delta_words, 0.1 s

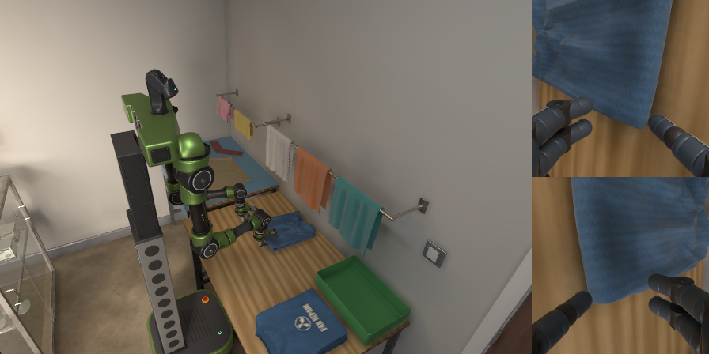R 60 1268 1317, 47 78 41, 69 -61 38, 50, tips 0 -34 146, 12 33 147, -12 33 147. L -39 1268 1501, 60 78 18, -69 62 -38, 50, tips 0 34 145, 12 -33 147, -12 -33 147. Base. Camera 1349, 1 54 84, 100 -3 0

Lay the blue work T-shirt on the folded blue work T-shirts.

R right 7 down 9 away 5 tipnear 3 tipleft 6 open 1t500500500i500500500m500501500 L right 8 down 10 away 4 tipnear 4 tipleft 6 open 1t500500500i500499500m500500500 B500500500
